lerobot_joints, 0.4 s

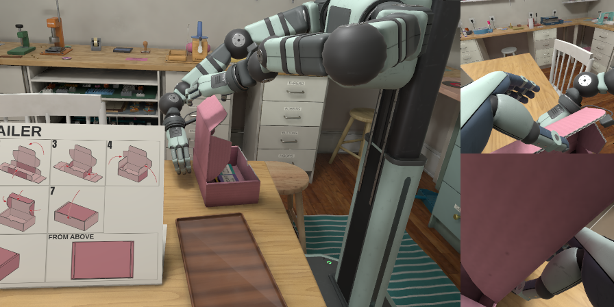R joints 75 2 25 37 -40 -47 -64, 507 20 784, -22 24 -95, 1 97 24, 53, tips 12 6 104, 18 72 105, 3 72 105, -11 72 102. L joints 88 55 79 132 24 39 -20, 460 43 998, 10 -70 -70, -99 -8 -7, 74, tips 12 5 104, 18 -82 106, 3 -81 105, -11 -81 102. Torso joints 765. Base. Camera 514 985 1271, -12 -90 -41, -99 10 6
{"right_j1.pos": 75.1, "right_j2.pos": 1.8, "right_j3.pos": 24.6, "right_j4.pos": 36.9, "right_j5.pos": -40.3, "right_j6.pos": -47.5, "right_j7.pos": -63.7, "right_grip.pos": 66, "right_thumb_x.pos": 12.4, "right_thumb_y.pos": 6.1, "right_thumb_z.pos": 104.3, "right_index_x.pos": 17.9, "right_index_y.pos": 71.8, "right_index_z.pos": 105.1, "right_middle_x.pos": 3.2, "right_middle_y.pos": 71.8, "right_middle_z.pos": 105.3, "right_ring_x.pos": -10.9, "right_ring_y.pos": 72.0, "right_ring_z.pos": 102.4, "left_j1.pos": 87.8, "left_j2.pos": 54.6, "left_j3.pos": 78.9, "left_j4.pos": 132.4, "left_j5.pos": 24.0, "left_j6.pos": 39.1, "left_j7.pos": -20.0, "left_grip.pos": 92, "left_thumb_x.pos": 12.2, "left_thumb_y.pos": 5.5, "left_thumb_z.pos": 104.4, "left_index_x.pos": 17.8, "left_index_y.pos": -81.8, "left_index_z.pos": 105.6, "left_middle_x.pos": 3.3, "left_middle_y.pos": -81.2, "left_middle_z.pos": 105.5, "left_ring_x.pos": -10.6, "left_ring_y.pos": -81.1, "left_ring_z.pos": 102.3, "t1.pos": 765.3, "forward.pos": 0.0, "left.pos": 0.0, "turn_left.pos": 0.0}

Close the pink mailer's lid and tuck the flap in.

{"right_j1.pos": 75.6, "right_j2.pos": 1.9, "right_j3.pos": 24.2, "right_j4.pos": 37.6, "right_j5.pos": -40.7, "right_j6.pos": -47.0, "right_j7.pos": -63.4, "right_grip.pos": 66, "right_thumb_x.pos": 12.2, "right_thumb_y.pos": 6.1, "right_thumb_z.pos": 104.4, "right_index_x.pos": 17.9, "right_index_y.pos": 71.2, "right_index_z.pos": 105.1, "right_middle_x.pos": 3.3, "right_middle_y.pos": 71.7, "right_middle_z.pos": 105.2, "right_ring_x.pos": -10.9, "right_ring_y.pos": 71.3, "right_ring_z.pos": 102.4, "left_j1.pos": 94.6, "left_j2.pos": 44.1, "left_j3.pos": 82.1, "left_j4.pos": 109.8, "left_j5.pos": 46.2, "left_j6.pos": 2.6, "left_j7.pos": 4.5, "left_grip.pos": 100, "left_thumb_x.pos": 12.2, "left_thumb_y.pos": 10.8, "left_thumb_z.pos": 103.6, "left_index_x.pos": 17.8, "left_index_y.pos": -88.8, "left_index_z.pos": 104.6, "left_middle_x.pos": 3.3, "left_middle_y.pos": -89.8, "left_middle_z.pos": 105.5, "left_ring_x.pos": -10.6, "left_ring_y.pos": -90.1, "left_ring_z.pos": 102.3, "t1.pos": 763.2, "forward.pos": 0.1, "left.pos": -0.1, "turn_left.pos": 0.0}
